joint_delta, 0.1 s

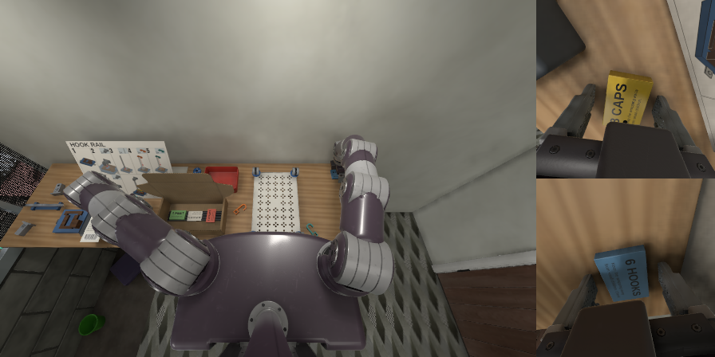R joints 16 87 8 47 -23 36 -89, 551 -379 16, 1 -24 -97, 100 3 0, 83. L joints 58 87 2 58 0 34 -7, 326 608 14, -1 -1 -100, 78 -63 0, 78. Torso joints 845. Base. Head 0 60. Camera 10 2 903, 50 0 -87, 0 -100 0

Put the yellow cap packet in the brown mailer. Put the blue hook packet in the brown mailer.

R500501501499498497502500 L500503500497500497500500 B500500500
